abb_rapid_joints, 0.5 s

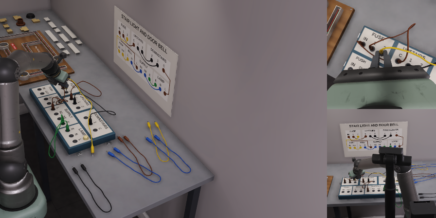R joints -60 8 -11 110 -17 32 32, 414 388 84, 46 26 -85, 50 -87 0, 11. Torso joints 342. Base. Camera -151 -1177 1168, 49 64 -59, 83 -55 9
MoveAbsJ [-60.3,8.5,-10.9,110.4,-17.1,32.1,32.2], vmax, fine, tool0;
g_MoveTo 11.1;
Set_torso [342.2];
Set_base [0.0,0.0,0.0];

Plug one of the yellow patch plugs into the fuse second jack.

MoveAbsJ [-60.5,9.5,-11.1,112.4,-18.3,29.2,33.8], vmax, fine, tool0;
g_MoveTo 0.0;
Set_base [0.0,-0.1,0.0];
